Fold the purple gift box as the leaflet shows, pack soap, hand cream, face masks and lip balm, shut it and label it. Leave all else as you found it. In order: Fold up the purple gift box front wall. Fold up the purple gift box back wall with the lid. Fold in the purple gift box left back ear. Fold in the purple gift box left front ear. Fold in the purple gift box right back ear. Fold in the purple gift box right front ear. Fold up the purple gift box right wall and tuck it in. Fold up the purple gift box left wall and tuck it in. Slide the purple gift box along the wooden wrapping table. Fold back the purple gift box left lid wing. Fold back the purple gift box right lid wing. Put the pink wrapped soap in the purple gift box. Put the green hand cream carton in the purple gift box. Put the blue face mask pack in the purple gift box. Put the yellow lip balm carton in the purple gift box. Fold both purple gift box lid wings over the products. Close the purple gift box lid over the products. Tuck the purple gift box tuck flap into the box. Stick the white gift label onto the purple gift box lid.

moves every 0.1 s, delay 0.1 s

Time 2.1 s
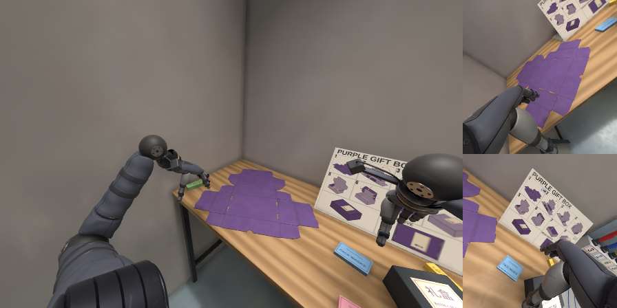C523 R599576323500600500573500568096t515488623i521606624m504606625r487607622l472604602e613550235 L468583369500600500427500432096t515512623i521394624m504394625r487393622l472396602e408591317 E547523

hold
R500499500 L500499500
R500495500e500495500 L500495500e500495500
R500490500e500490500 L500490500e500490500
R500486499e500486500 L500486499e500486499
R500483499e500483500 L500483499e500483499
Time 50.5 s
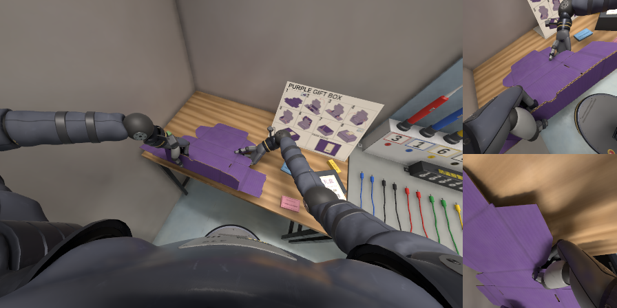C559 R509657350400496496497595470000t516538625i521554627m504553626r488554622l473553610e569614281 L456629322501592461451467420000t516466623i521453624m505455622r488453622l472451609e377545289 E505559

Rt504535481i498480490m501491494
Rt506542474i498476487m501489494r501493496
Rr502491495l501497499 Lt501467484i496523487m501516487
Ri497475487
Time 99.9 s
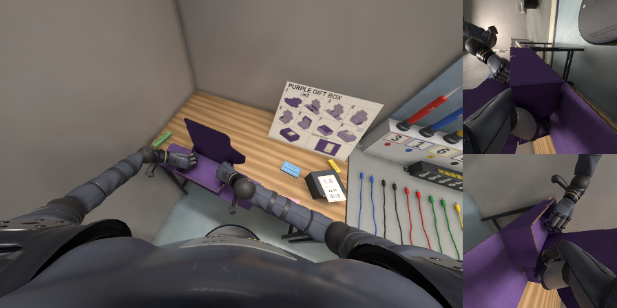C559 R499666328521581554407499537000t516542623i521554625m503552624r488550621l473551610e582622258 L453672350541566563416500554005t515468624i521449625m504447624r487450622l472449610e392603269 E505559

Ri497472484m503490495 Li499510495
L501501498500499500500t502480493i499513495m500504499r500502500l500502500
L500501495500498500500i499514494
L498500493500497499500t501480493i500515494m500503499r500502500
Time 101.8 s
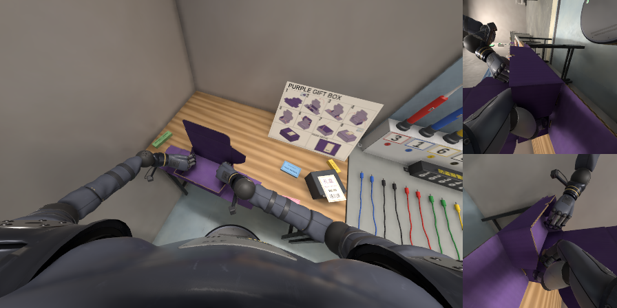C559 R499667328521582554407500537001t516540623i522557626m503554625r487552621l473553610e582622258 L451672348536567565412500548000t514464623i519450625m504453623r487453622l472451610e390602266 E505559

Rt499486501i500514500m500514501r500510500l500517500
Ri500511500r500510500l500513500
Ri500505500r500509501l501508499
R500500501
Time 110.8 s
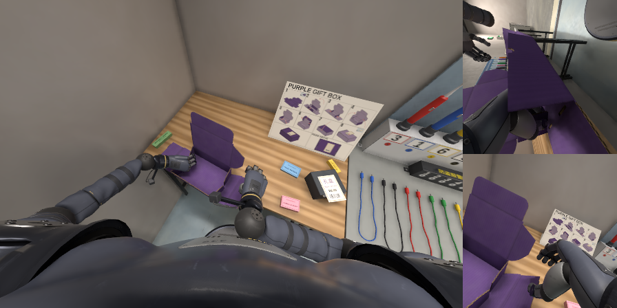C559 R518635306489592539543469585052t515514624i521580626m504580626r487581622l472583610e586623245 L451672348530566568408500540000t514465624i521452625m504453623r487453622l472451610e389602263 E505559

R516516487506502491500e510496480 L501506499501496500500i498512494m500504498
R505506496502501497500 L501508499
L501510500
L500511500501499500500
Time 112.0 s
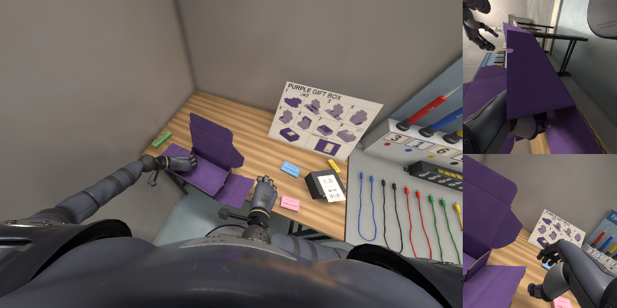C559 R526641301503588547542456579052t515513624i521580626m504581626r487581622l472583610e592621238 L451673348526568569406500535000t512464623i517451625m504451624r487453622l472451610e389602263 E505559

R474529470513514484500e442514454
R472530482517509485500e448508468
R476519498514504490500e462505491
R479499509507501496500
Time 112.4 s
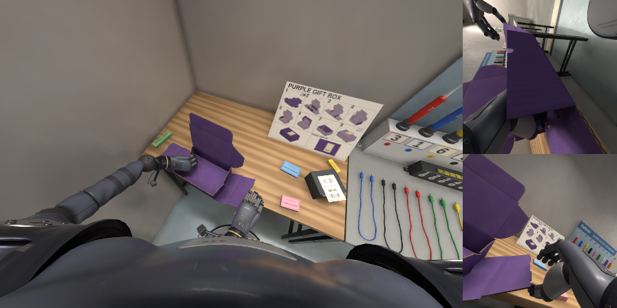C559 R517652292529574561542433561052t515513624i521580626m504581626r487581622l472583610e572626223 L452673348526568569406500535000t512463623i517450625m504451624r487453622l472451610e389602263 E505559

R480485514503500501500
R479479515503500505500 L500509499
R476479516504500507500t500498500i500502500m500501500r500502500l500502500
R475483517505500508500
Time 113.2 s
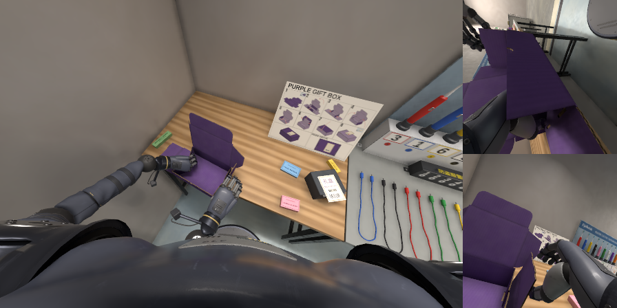C559 R496640305516572567554437556060t514509624i521584626m504584626r487585622l472587609e552628231 L451673348525568569406500535000t512463623i517450625m504451624r487453622l472451610e389602263 E505559

R489504518479497515500e499499529
R494507516475498515500t502498500e502498532
R496506511479498511500t502499500e503498527
R497503505489498505500t503499500e502499513
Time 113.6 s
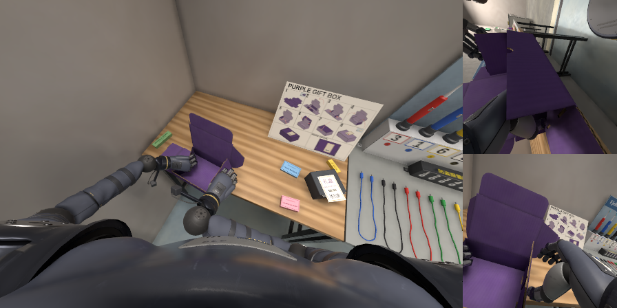C559 R491643311496591541562470573061t513508624i521584626m504585626r487585622l472587609e550628244 L451674348525568569406500535000t512463623i517450625m504451624r487453622l472451610e389602263 E505559

R498501502
Rt504499500
hold
Rt504499500
hold
R492502506497495496500t505500500e499498515
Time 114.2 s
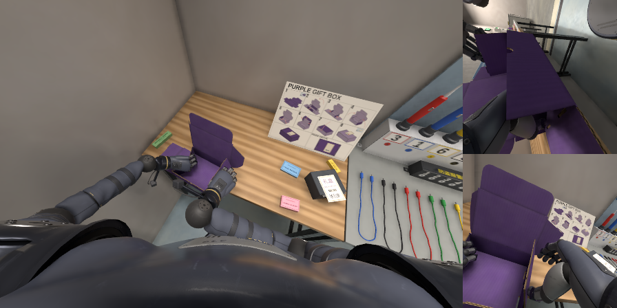C559 R491643311493593536561476575061t514509624i521584626m504585626r487585622l472587609e551627247 L451674348526568569406500535000t512463623i517450625m504451624r487453622l472451610e389602263 E505559

R481504514493485488500e497492542
R479506518489476483500e503485560
R487508516485471484500e513481558
R498511512481469485500t505500501e521484542
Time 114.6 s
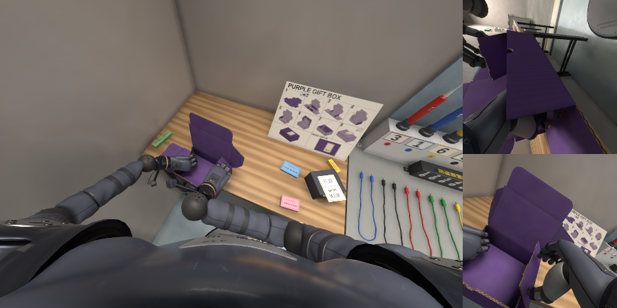C559 R485644315501596526540476588061t514508624i521584626m504585626r487585622l472587609e551624263 L451673348526568569406500535000t512463623i517450625m504451624r487453622l472451610e389602263 E505559

R506512508479467487500t500501501e525487528
R507509505483473491500t497501500
R504505503492487496500
Ri500499500
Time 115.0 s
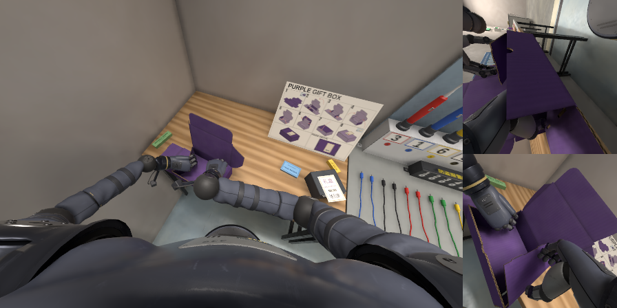C559 R487649317513599503494498600061t517509625i521585625m504585626r487585622l472587609e560618276 L451674348525568569406500535000t512463623i517450625m504451624r487453622l472451610e389602263 E505559

hold
hold
hold
R501506504501483495500
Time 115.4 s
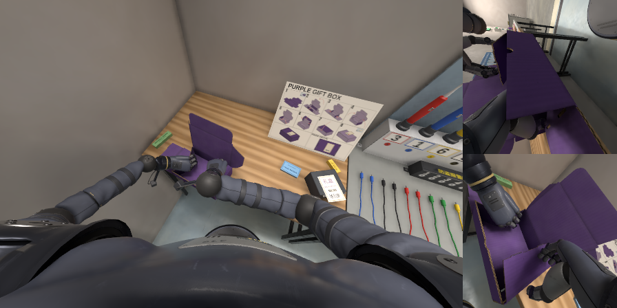C559 R487649317514599502491500600060t515509624i521585625m504585626r487585622l472587609e561618277 L451674348525568569406500535000t512463623i517450625m504451624r487453622l472451610e389602263 E505559

R504510506503466491500m500499500r500498500l500498500
R506511507504461490500t500506500i500497500m500498499e534484520
R505512508504462491500t500512499i500495500m500496499e533481520
R505515509504462492500t501518498i500491499m500495499e532479517
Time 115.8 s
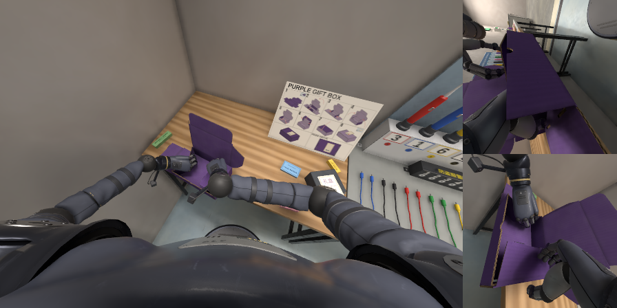C559 R490652320522596516446498584056t515512624i520583625m504583625r487583622l472585610e570613282 L451673348525568569406500535000t512463623i517450625m504451624r487453622l472451610e389602263 E505559

R505519508504463493500t500501500i501496500m500497500r500496500l500497500e530478515
R505525506501473493500t500499500l500495500
R504531504497486492500t500496502i501497501m500497501r500496500l500498500
R503540503495495491500t502495501i500495500m500496500r500495500l500497500
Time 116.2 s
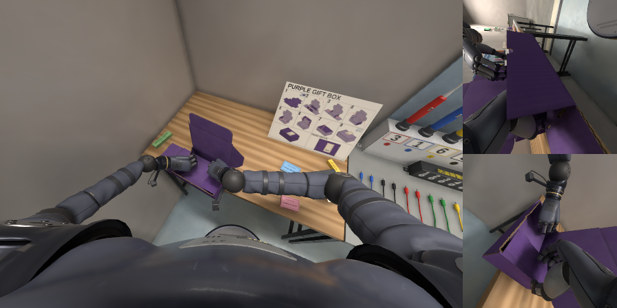C559 R491660323523593530414504551045t514520623i521579625m504579625r487580622l472581610e581605290 L451674349525568569406500535000t512463623i517450625m504451624r487453622l472451610e389602264 E505559

R498530502496499493500t500497501i500499500m500492500r500491500l500493500
R499519500t500507499i500497499m500499499r500494500
R500508500m500501500
R500502501500500501500t500508499i500496500m500501500r500499500l500498500
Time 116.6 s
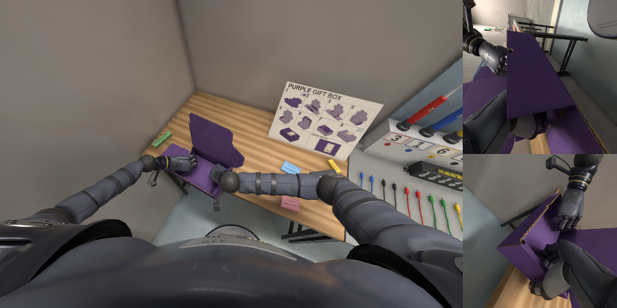C559 R492671323529592527414513549039t515521624i521576625m504574625r487572622l472575610e577606289 L452674348525568569406500535000t512463623i517450625m504451624r487453622l472451610e389602263 E505559

R500501501501500502500t500505499i500496500l500498500
Rt501506499i500495500m500498500r500498500
R499500501501500501500t501508499i500494500m500498500l500498500
R499500501501500502500t501509499i500494499m500498500r500498500
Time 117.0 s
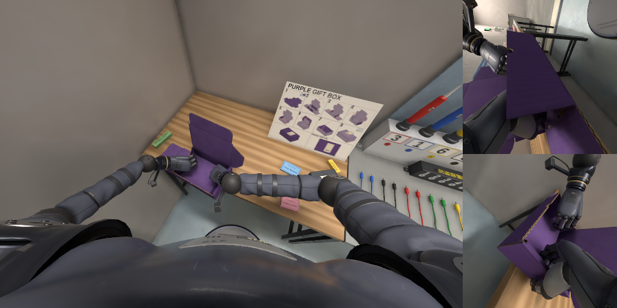C559 R492671322527592528414511549035t515524624i521574625m504574625r487571622l472573610e578607288 L451674348525568569406500535000t512463623i517450625m504451624r487453622l472451610e389602263 E505559

R500500501501500503500t501510499i500493499m500497500l500498500
R500500501502500504500t501512498i500492499m500497500r500498500l500498500
R500500500503500506500t502513497i500492499m500497499r500498500l500497500
R501500500504500507500t502515496i500492498m500496499r500497500l500497500
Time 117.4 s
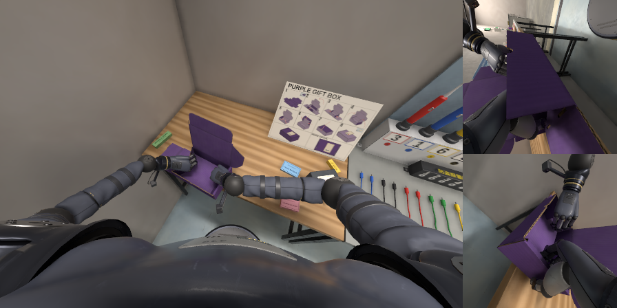C559 R492671322523593530413505549029t515526624i521570625m504571625r487568622l472570610e580608287 L451674348525568569406500535000t512463623i517450625m504451624r487453622l472451610e389602263 E505559

R501500500504500508500t502516496i500492498r500497500
R500500500504500508500t502516496i500492498m500497500l500498500
R500500500505500508500t502516496i500492498m500498500e511503491
R500499500504500507500t503516495i499490498m500497499r500499500l500498500
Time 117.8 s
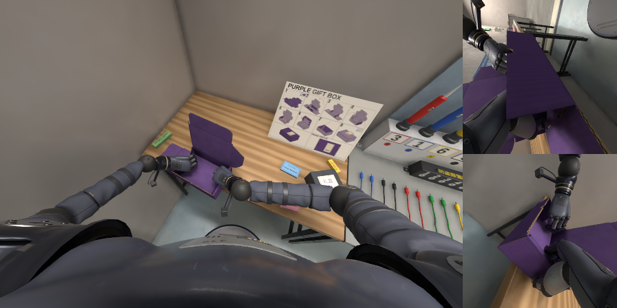C559 R493670322512592536414492550023t514530623i521568625m504567624r487566622l472568610e586609282 L451674348525568569406500535000t512463623i517450625m504451624r487453622l472451610e389602263 E505559

R501500500504499506500t503517495i499489498m500496499r500498500
R501500500504499507500t504518494i499488497m500495499r501496499
R502500499503500506500t504519494i500488497r501495498l500499500
R501500500502500504500t504520493i500487496m501494498l500498500
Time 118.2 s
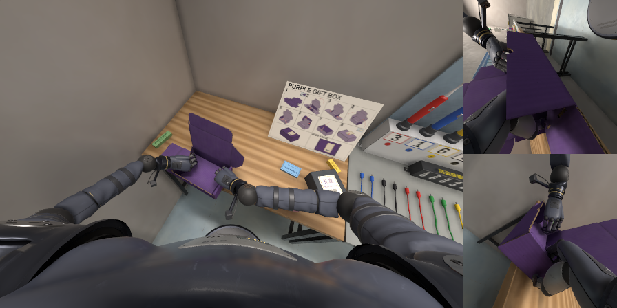C559 R494670321502591542415480548020t514532623i521567625m504567625r488565622l472566610e590610277 L451673348525568569406500535000t513463623i517450625m504451624r487453622l472451610e389602263 E505559

Rt504521493i499486496
Rt504522492i499485495m500493497
R500500501500501500500t504523492 L500509500e505505496
Rt504524491i499485495m500492497
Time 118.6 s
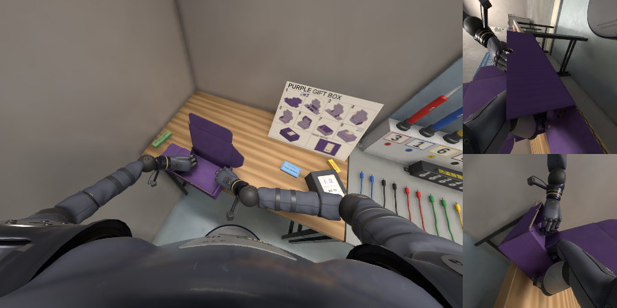C559 R494670321500590543415478548019t515532623i521566625m504566624r488565622l472565610e592611275 L452673348525568569406500535000t513463623i517450625m504451624r487453622l472451610e389602263 E505559

hold
Rt505525490i499484495r500495498l500498499
Rt505527489i500484495m500492497l501497499
hold
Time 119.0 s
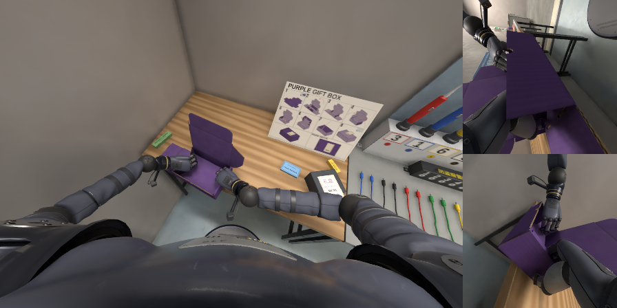C559 R495670321501590543415478548014t515534623i520563624m504564624r488564621l472564609e592611275 L451674348525568569406500535000t513463623i517450625m504451624r487453622l472451610e388601264 E505559

Rt505529488i500485495m500492498r500496499 L500509499
Rt506530487i499485495
Rt506530486m501493498
R498500501501500502500t506531485r500496499l500497500
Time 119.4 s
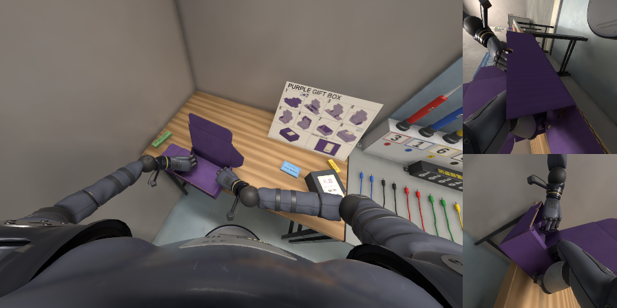C559 R495670321501590543415478548008t515536623i521559624m504560624r488562621l473564609e592611275 L451674348525568569406500535000t513463623i517450625m504451624r487453622l472451610e388601263 E505559

R498499500502500504500t506532484i499486495m500493498
R498499500502500505500t506532484m500493498r500496499l500496499
R498499500502500504500t506533483i499486494m500492497l501494499
Rt506534481i500485493r501495499
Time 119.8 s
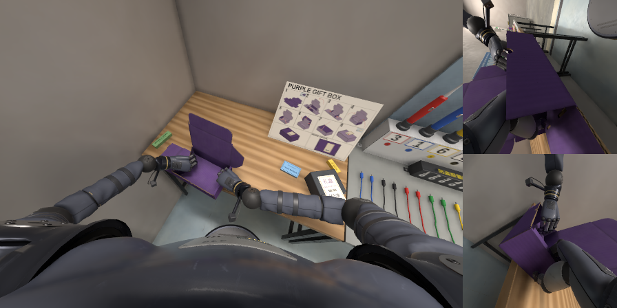C559 R495670321497589545416473547004t515538623i520556624m504559624r487561621l472564609e593612272 L451674348525568569406500535000t513463623i517450625m504451624r487453622l472451610e388601263 E505559

Rt507535481m500492496
Rt507536480i500484493m500491496
R498499501r500494498
Rl501493499
Rt507537479
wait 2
R498500502497501495500 L500507499
